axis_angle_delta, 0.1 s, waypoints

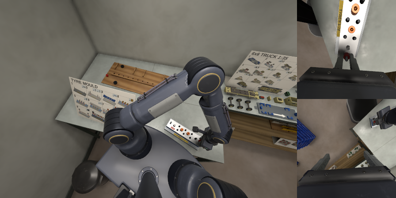R 331 -431 1157, 1 0 -100, 29 96 0, 110. L 293 -163 845, 0 1 -100, 100 8 0, 19. Base. Head 35 61. Camera 26 34 1577, 39 27 -88, 57 -82 0

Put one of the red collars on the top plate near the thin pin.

right position: 0.0 0.0 0.0; rotation: -0.99 0.12 0.08 0.1
left position: 0.0 0.0 -0.1; rotation: -0.78 0.62 -0.14 0.3; gripper: 2.9
base: 0.0 0.0 0.0
head: -0.1 -0.1
